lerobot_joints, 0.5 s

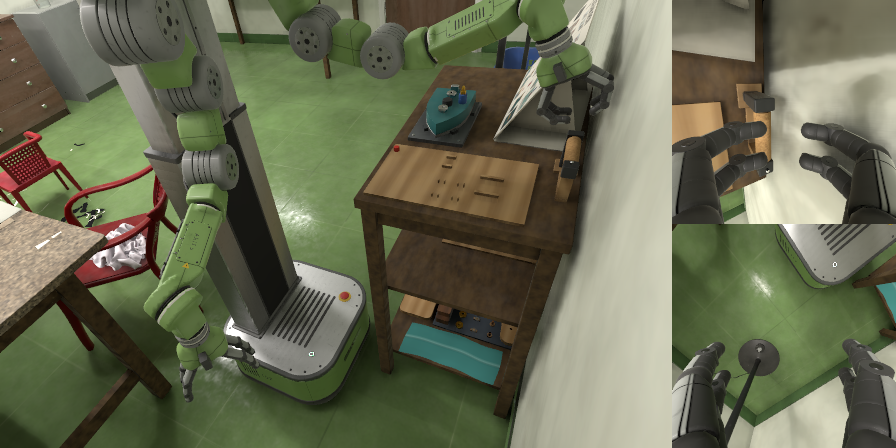R joints 68 -34 37 80 150 99 29, 176 -429 689, 0 0 -100, 60 80 0, 126, tips 18 -74 147, 18 74 147, -18 74 147, -18 -74 147. L joints 4 27 38 50 149 104 -35, 739 235 1012, 49 0 -87, 87 1 49, 33, tips 18 24 131, 18 -25 131, -18 -25 131, -18 25 131. Torso joints 735. Base. Camera 692 -651 1483, -42 61 -67, 88 45 -14
{"right_j1.pos": 67.9, "right_j2.pos": -33.7, "right_j3.pos": 36.8, "right_j4.pos": 79.6, "right_j5.pos": 149.5, "right_j6.pos": 99.5, "right_j7.pos": 28.6, "right_grip.pos": 100, "right_thumb_x.pos": 18.4, "right_thumb_y.pos": -73.9, "right_thumb_z.pos": 146.7, "right_index_x.pos": 18.4, "right_index_y.pos": 73.7, "right_index_z.pos": 146.7, "right_middle_x.pos": -18.4, "right_middle_y.pos": 73.7, "right_middle_z.pos": 146.7, "right_ring_x.pos": -18.4, "right_ring_y.pos": -73.7, "right_ring_z.pos": 146.7, "left_j1.pos": 4.0, "left_j2.pos": 26.7, "left_j3.pos": 38.5, "left_j4.pos": 50.5, "left_j5.pos": 149.3, "left_j6.pos": 103.8, "left_j7.pos": -35.4, "left_grip.pos": 26, "left_thumb_x.pos": 18.1, "left_thumb_y.pos": 24.0, "left_thumb_z.pos": 130.9, "left_index_x.pos": 18.4, "left_index_y.pos": -25.1, "left_index_z.pos": 131.0, "left_middle_x.pos": -18.4, "left_middle_y.pos": -24.9, "left_middle_z.pos": 130.7, "left_ring_x.pos": -18.4, "left_ring_y.pos": 24.6, "left_ring_z.pos": 130.6, "t1.pos": 735.1, "forward.pos": 0.0, "left.pos": 0.0, "turn_left.pos": 0.0}

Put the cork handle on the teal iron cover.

{"right_j1.pos": 67.9, "right_j2.pos": -33.7, "right_j3.pos": 36.8, "right_j4.pos": 79.6, "right_j5.pos": 149.5, "right_j6.pos": 99.5, "right_j7.pos": 28.6, "right_grip.pos": 100, "right_thumb_x.pos": 18.4, "right_thumb_y.pos": -73.8, "right_thumb_z.pos": 146.7, "right_index_x.pos": 18.4, "right_index_y.pos": 73.6, "right_index_z.pos": 146.7, "right_middle_x.pos": -18.4, "right_middle_y.pos": 73.6, "right_middle_z.pos": 146.7, "right_ring_x.pos": -18.4, "right_ring_y.pos": -73.6, "right_ring_z.pos": 146.7, "left_j1.pos": 3.1, "left_j2.pos": 24.4, "left_j3.pos": 34.9, "left_j4.pos": 51.6, "left_j5.pos": 151.9, "left_j6.pos": 97.0, "left_j7.pos": -31.8, "left_grip.pos": 26, "left_thumb_x.pos": 18.1, "left_thumb_y.pos": 24.0, "left_thumb_z.pos": 130.9, "left_index_x.pos": 18.4, "left_index_y.pos": -25.7, "left_index_z.pos": 131.0, "left_middle_x.pos": -18.4, "left_middle_y.pos": -24.8, "left_middle_z.pos": 130.8, "left_ring_x.pos": -18.4, "left_ring_y.pos": 24.5, "left_ring_z.pos": 130.6, "t1.pos": 735.1, "forward.pos": -0.2, "left.pos": 0.0, "turn_left.pos": 0.0}
